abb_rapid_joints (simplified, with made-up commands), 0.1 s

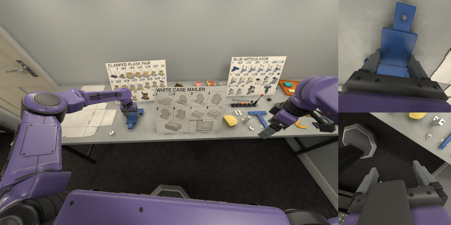R joints 150 89 44 118 -38 -127 29, 402 -400 254, 0 0 -100, 71 -71 0, 94. L joints 101 35 43 72 -47 -65 49, 586 302 21, 0 0 -100, -11 99 0, 68. Torso joints 815. Base. Head 4 52. Camera 127 6 674, 61 4 -79, 7 -100 0
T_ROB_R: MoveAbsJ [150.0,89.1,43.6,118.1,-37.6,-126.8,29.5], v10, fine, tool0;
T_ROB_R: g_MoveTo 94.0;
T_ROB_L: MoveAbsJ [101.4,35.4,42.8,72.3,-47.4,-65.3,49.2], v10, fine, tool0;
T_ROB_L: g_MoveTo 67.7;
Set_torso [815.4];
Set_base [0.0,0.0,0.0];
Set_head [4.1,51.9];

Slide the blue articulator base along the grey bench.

T_ROB_R: MoveAbsJ [150.0,89.4,43.6,118.2,-37.6,-127.0,29.5], v20, fine, tool0;
T_ROB_L: MoveAbsJ [100.8,35.2,42.6,72.1,-47.8,-64.5,49.0], v30, fine, tool0;
T_ROB_L: g_MoveTo 57.6;
